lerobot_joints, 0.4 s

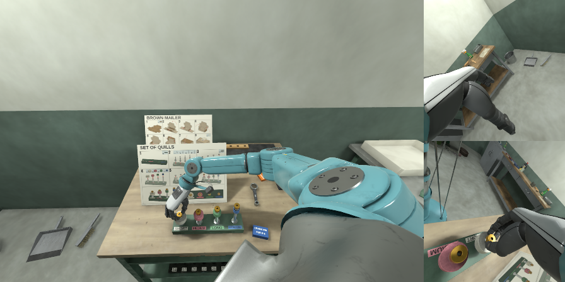R joints 42 47 -63 84 92 -54 -62, 419 -216 922, -1 -1 -100, 16 99 -1, 12, tips 15 33 123, 24 60 125, 6 61 124. L joints 38 119 -38 135 72 -57 70, 329 461 1231, 1 0 -100, -87 -50 -1, 96, tips 15 12 123, 21 -106 124, 4 -106 125. Torso joints 469. Base. Head -46 36. Camera 87 -63 1541, 56 -58 -59, -72 -70 0
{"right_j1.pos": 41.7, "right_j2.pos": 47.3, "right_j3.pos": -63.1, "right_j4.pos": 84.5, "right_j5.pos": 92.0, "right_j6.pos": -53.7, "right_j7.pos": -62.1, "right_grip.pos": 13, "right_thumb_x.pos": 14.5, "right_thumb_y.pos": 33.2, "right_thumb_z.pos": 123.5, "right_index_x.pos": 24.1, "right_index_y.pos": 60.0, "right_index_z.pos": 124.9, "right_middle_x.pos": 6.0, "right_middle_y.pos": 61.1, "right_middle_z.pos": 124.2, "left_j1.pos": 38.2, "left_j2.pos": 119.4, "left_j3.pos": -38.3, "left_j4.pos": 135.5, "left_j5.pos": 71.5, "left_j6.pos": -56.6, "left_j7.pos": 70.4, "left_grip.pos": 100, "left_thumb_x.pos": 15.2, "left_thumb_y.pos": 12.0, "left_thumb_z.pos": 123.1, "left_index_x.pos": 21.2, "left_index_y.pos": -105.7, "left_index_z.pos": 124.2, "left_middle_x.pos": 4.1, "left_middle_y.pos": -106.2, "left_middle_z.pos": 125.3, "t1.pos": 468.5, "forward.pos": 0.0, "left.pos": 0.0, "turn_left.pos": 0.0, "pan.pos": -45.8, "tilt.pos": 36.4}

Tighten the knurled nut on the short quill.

{"right_j1.pos": 23.4, "right_j2.pos": 49.2, "right_j3.pos": -49.1, "right_j4.pos": 103.1, "right_j5.pos": 46.0, "right_j6.pos": -45.0, "right_j7.pos": 4.5, "right_grip.pos": 0, "right_thumb_x.pos": 17.3, "right_thumb_y.pos": 47.9, "right_thumb_z.pos": 118.5, "right_index_x.pos": 22.1, "right_index_y.pos": 51.8, "right_index_z.pos": 122.0, "right_middle_x.pos": 5.7, "right_middle_y.pos": 55.1, "right_middle_z.pos": 121.6, "left_j1.pos": 38.1, "left_j2.pos": 119.4, "left_j3.pos": -38.4, "left_j4.pos": 135.4, "left_j5.pos": 71.5, "left_j6.pos": -56.6, "left_j7.pos": 70.5, "left_grip.pos": 100, "left_thumb_x.pos": 15.2, "left_thumb_y.pos": 12.0, "left_thumb_z.pos": 123.1, "left_index_x.pos": 21.2, "left_index_y.pos": -105.7, "left_index_z.pos": 124.2, "left_middle_x.pos": 4.1, "left_middle_y.pos": -106.2, "left_middle_z.pos": 125.3, "t1.pos": 468.6, "forward.pos": -0.1, "left.pos": -0.2, "turn_left.pos": 0.0, "pan.pos": -45.6, "tilt.pos": 36.4}
